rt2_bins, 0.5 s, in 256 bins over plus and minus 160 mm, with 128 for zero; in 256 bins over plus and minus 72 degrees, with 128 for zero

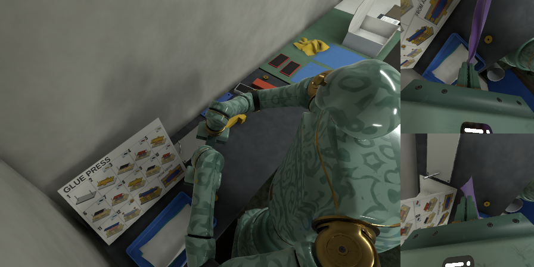R 405 -126 189, 13 0 -99, -99 -6 -13, 2. L 397 58 187, 12 1 -99, -99 -6 -12, 3. Base. Camera 308 403 992, 14 -58 -80, -97 -24 0

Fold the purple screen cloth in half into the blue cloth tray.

0 128 128 128 128 128 128 251 128 128 128 128 128 128 248 130 139 131
